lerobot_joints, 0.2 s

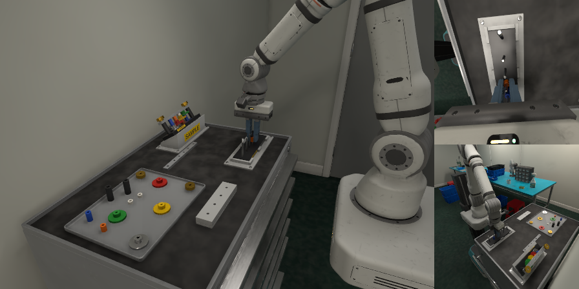R joints 15 12 125 0 43 -103, 450 -104 42, 0 0 -100, 100 -3 0, 11. Torso joints 517. Base. Camera 207 726 457, 36 -81 -46, -92 -40 -2
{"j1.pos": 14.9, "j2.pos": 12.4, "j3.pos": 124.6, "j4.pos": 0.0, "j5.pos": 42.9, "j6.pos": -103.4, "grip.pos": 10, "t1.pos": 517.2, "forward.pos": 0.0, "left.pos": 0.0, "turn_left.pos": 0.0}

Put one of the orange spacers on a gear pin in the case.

{"j1.pos": 14.9, "j2.pos": 13.0, "j3.pos": 125.1, "j4.pos": 0.0, "j5.pos": 41.8, "j6.pos": -103.3, "grip.pos": 0, "t1.pos": 517.2, "forward.pos": 0.3, "left.pos": 0.0, "turn_left.pos": 0.0}
